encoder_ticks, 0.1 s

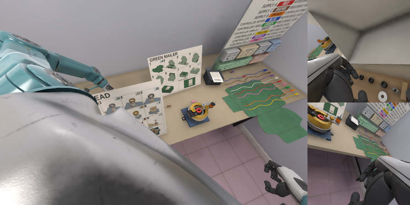R joints 8 84 -44 131 23 -41 60, 340 -329 162, 0 0 -100, 98 20 0, 16, tips 16 25 107, 17 69 107, 6 43 74. L joints 17 85 -70 79 153 -47 -129, 226 495 63, 0 0 -100, -27 96 0, 19, tips 16 -23 106, 17 -70 108, 6 -44 75. Torso joints 432. Base. Head 39 58. Camera 86 43 674, 41 33 -85, 63 -78 0
2136,3009,1552,3535,2315,1580,2733,16,16,25,107,17,69,107,6,43,74,2239,3019,1257,2945,3788,1510,579,19,16,-23,106,17,-70,108,6,-44,75,432,0,0,2048,2492,2711

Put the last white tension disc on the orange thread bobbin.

2136,3008,1552,3535,2315,1580,2732,16,16,25,107,18,69,107,6,43,74,2211,3009,1250,2901,3825,1486,509,19,16,-24,107,17,-70,108,6,-44,75,432,0,0,2048,2492,2711
